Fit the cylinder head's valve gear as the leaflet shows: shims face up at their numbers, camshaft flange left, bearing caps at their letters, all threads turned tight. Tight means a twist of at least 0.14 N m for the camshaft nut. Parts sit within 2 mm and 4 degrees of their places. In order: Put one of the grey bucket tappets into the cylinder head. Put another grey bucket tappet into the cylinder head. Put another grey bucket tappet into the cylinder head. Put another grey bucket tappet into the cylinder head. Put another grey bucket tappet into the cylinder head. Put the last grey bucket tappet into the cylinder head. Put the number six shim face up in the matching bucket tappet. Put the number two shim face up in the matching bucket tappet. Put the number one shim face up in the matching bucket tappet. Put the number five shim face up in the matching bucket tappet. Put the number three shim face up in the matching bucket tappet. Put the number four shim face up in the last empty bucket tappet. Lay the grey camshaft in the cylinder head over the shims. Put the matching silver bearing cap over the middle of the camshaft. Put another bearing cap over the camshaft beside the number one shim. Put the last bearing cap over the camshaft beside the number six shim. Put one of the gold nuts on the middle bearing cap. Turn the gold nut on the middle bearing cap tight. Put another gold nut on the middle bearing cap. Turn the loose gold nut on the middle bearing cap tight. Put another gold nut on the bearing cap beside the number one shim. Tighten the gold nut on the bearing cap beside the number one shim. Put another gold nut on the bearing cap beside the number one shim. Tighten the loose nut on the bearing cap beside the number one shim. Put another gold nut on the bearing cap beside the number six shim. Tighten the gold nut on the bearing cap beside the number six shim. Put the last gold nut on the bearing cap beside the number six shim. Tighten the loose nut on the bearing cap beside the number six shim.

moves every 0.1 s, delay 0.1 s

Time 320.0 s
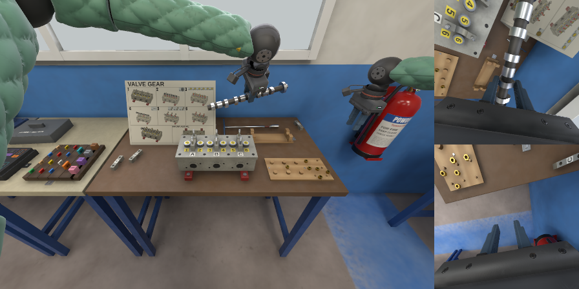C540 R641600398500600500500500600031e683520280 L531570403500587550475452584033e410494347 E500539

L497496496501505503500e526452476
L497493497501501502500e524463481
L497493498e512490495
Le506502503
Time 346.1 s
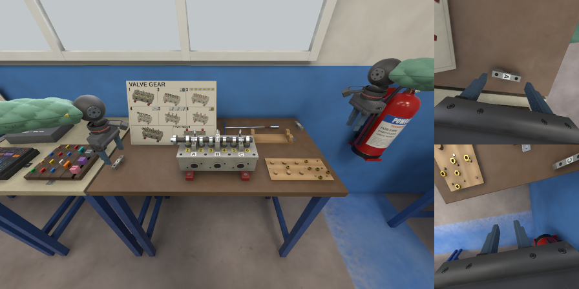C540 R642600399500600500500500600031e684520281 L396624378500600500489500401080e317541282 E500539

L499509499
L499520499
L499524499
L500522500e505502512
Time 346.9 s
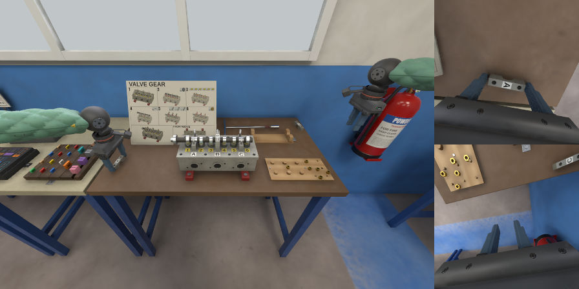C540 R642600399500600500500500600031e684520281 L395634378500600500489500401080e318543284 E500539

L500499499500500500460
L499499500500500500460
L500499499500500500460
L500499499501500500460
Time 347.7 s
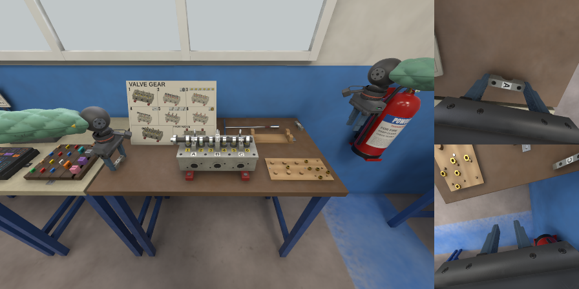C540 R642600399500600500500500600031e684520281 L396634379500600500489500401071e318543285 E500539

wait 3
L502490499500497500500
L506482499500493500500
L511480500500488500500
L515483500500483500500
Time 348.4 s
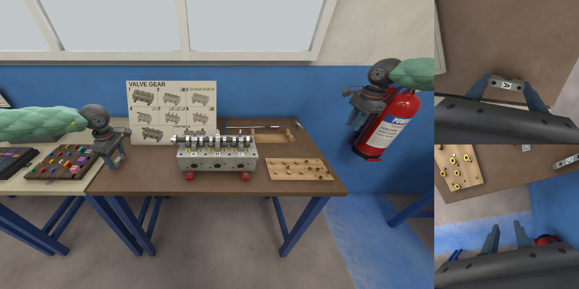C540 R642600399500600500500500600031e684520281 L397631378500600500494500400071e318542284 E500539

L518485499500481500500
L518486499500481500500e509490516
L518487500500481500500e510488517
L517486500500480500500
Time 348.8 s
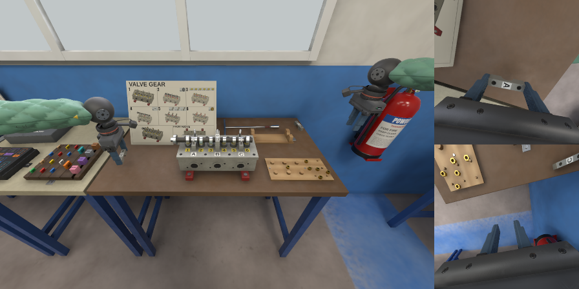C540 R642600399500600500500500600031e684520281 L403625379500600500519500402071e320539288 E500539

L517486499500481500500
L517486499500480500500
L517487500500481500500
L517487500500481500500
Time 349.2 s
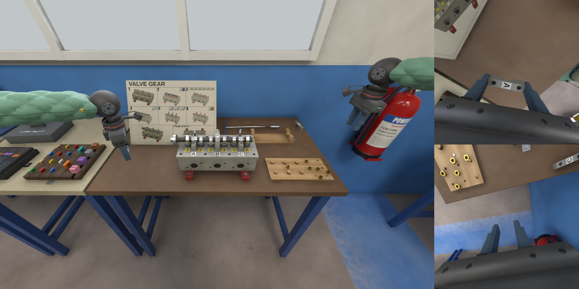C540 R642600399500600500500500600031e684520281 L411619379500600500546500411071e322536292 E500539

L518487499500480500500
L517486499500480499500e511489515
L517486499500481499500
L517485500500481500500
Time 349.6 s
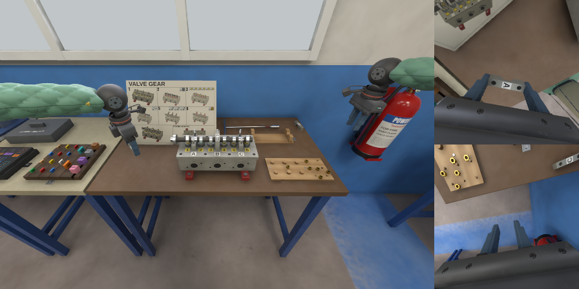C540 R642600399500600500500500600031e684520281 L418614379500600500569500428071e326532297 E500539

L517487499500480500500
L517487500500480500500
L517487499500480500500
L517486500500481500500e513488516
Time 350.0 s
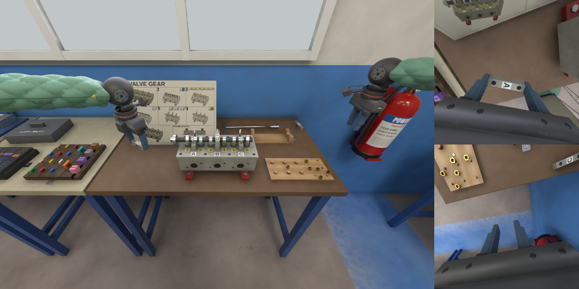C540 R642600399500600500500500600031e684520281 L426609379500600500587500451071e329528301 E500539

L516486500500481500500e513488515
L517486500500481500500e513489515
L517487499500481500500e513490514
L517486499500480500500e513489514
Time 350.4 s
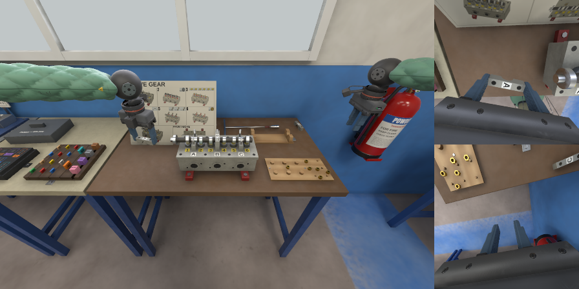C540 R642600399500600500500500600031e684520281 L433604380500600500597500477071e333524306 E500539

L517487499500480500500e514490515
L517487499500481500500e513490514
L516489500500481499500e515490514
L517489500500480499500
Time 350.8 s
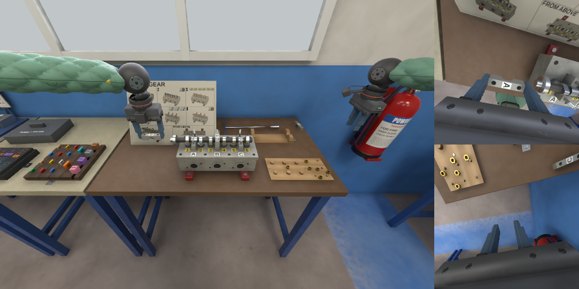C540 R642600399500600500500500600031e684520281 L440599380499600500600501505071e338519310 E500539

L517490499500481500500
L517490499501481500500
L516491499501480500500
L516492499500481500500
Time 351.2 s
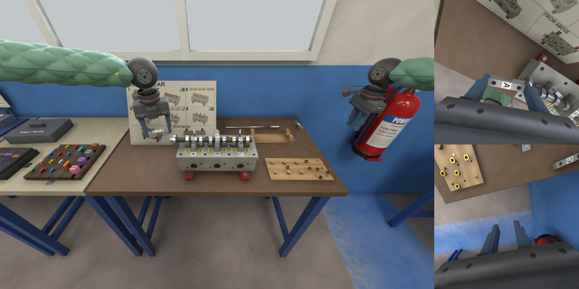C540 R642600399500600500500500600031e684520281 L448595380500600500594500533071e342514314 E500539

L517492500500481500500
L517493500500481500500e518489514
L517494499500480500500e519489514
L517495499500480499500e518491513
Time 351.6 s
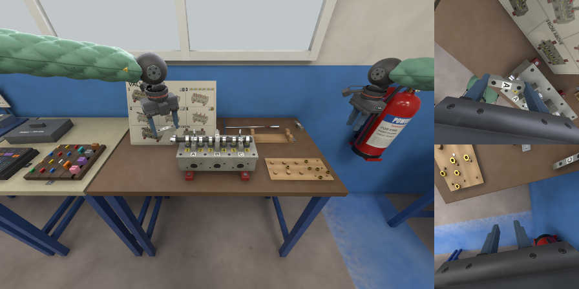C540 R642600399500600500500500600031e684520281 L455593380500600500581500558071e348510318 E500539

L516495499500481499500
L516495499500481500500
L517496500500480500500
L517497500500480500500
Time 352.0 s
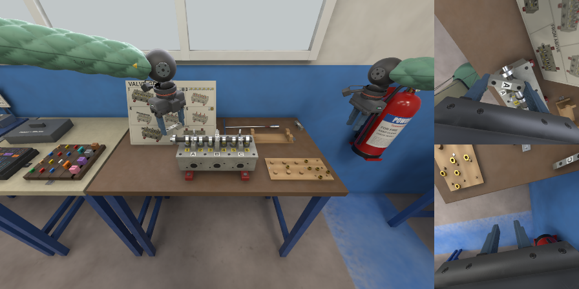C540 R642600399500600500500500600031e684520281 L462591380500600500562500579071e354505321 E500539

L517497499500480500500
L517496499500480500500
L516496499500481500500e520491512
L516497499500481499500e521490511
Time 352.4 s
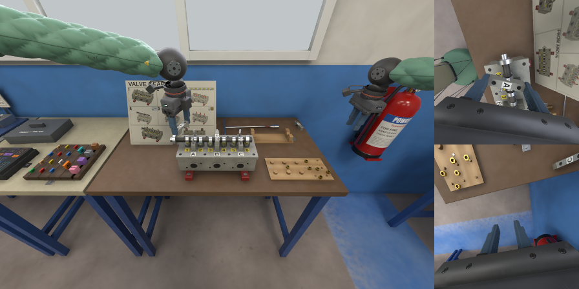C540 R642600399500600500500500600031e684520281 L470590381500600500536500593071e360501325 E500539

L516497499500481499500e521491511
L516497500500481500500e521494512
L512503500500485500500
L508509499500490500500
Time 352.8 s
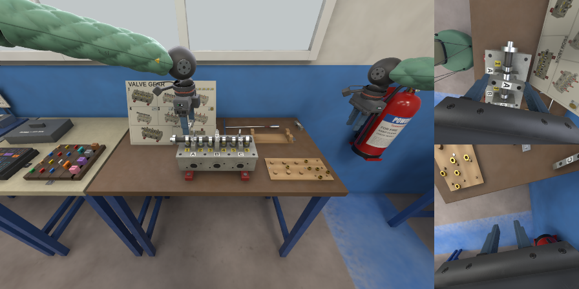C540 R642600399500600500500500600031e684520281 L477589381500600500509500600071e368497328 E500539

L503507499
L500502499
hold
hold
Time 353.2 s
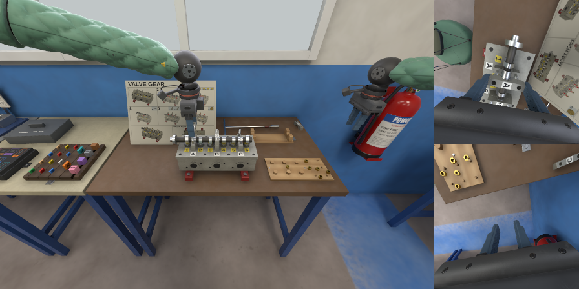C540 R641600399500600500500500600031e683520281 L479592381500600500500500600071e370497330 E500539

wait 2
L499499499
hold
L498499498
hold
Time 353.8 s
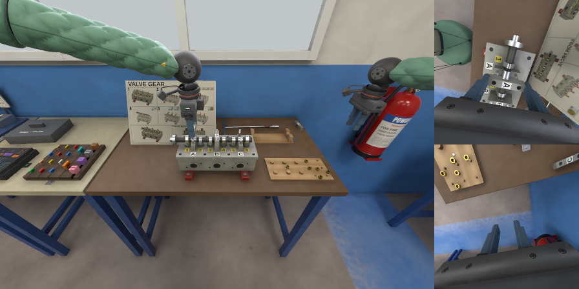C540 R641600399500600500500500600031e683520281 L479592381500600500500500600071e370497330 E500539

hold
hold
L499505499
L499511499501500499500
L499515499
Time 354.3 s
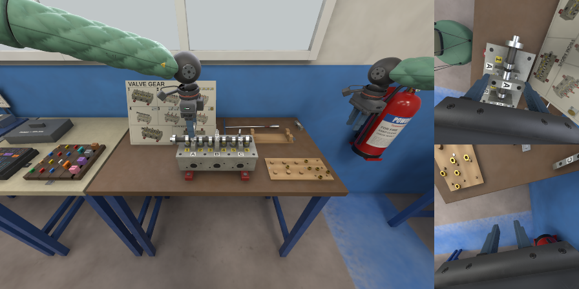C540 R641600399500600500500500600031e683520281 L479593381500600500500500600071e370497330 E500539

L500515499
L500514499
L500512498500500500500
L500507498
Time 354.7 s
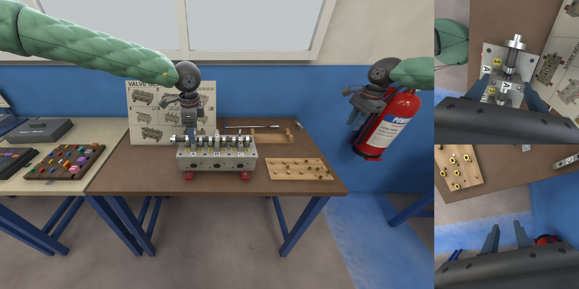C540 R641600399500600500500500600031e684520281 L479600381500600500500500600071e370500332 E500539

L500503499
hold
hold
hold
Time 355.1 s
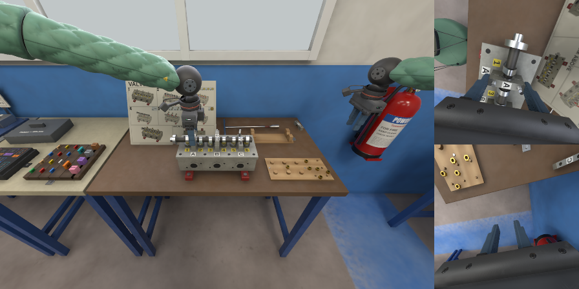C540 R642600399500600500500500600031e684520281 L479602381500600500500500600071e371501333 E500539

R496501506500506500497 L500500499500500499510
R492503512500512500500 L500498499500500499509
R489504517500516500500 L499490499
R488505519500518500500 L496481498500501500500
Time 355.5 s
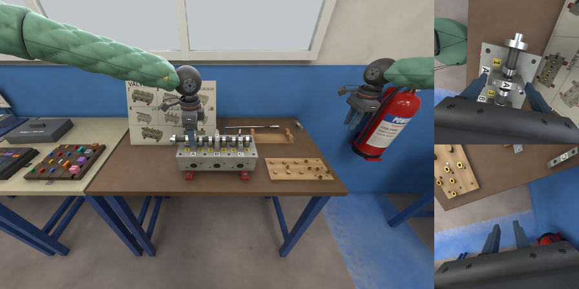C540 R640602402500600500511500599028e682519284 L479602381500600500500500600080e370501332 E500539

R487505521500519500500 L485477498500504500500e491495491
R487505520501519500500 L472480498500507500500
R487505520501519500500 L458489497500510500500
R487505520500520500500 L449497497500513500500
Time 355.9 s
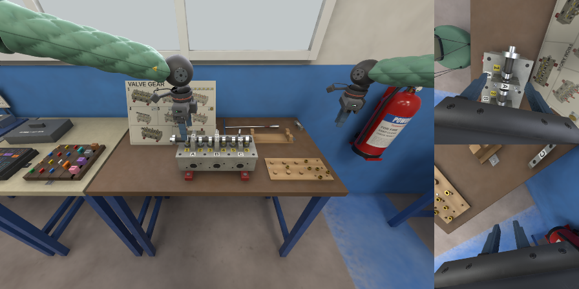C540 R634605411500600500538500593028e675515294 L472594380500600500507500600080e365499327 E500539

R487506522500520500500 L444502498500515500500e461519475
R488507522500520500500 L443503498500515500500e463519474
R488506521501519500500 L445502497500514500500e466519473
R488506520501519500500 L446501497500514500500e468520473
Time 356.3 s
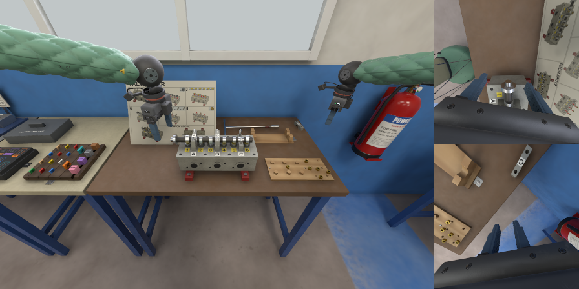C540 R630608421500600500563500578028e669513304 L449595380501600500528500596080e348506314 E500539

R488506520500519499500 L445501497500515501500e469521472
R488506520500519500500 L445501498500514501500e471521472
R487506521500519500500 L444502498500514500500e471530472
R488506521500520500500 L445502498500514500500e471536472
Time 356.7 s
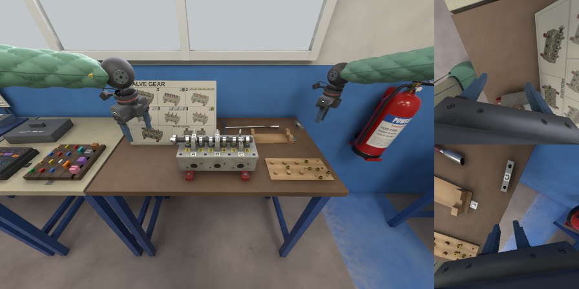C540 R625611430500600500582500558028e661512314 L427596379500600500547500588080e333514300 E500539

R487507522501520500500 L448502497500514501500
R488509521501519500500 L454503497500512501500
R489511520500519500500 L471506498501508500500
R490514519500518500500 L485510499501504500500
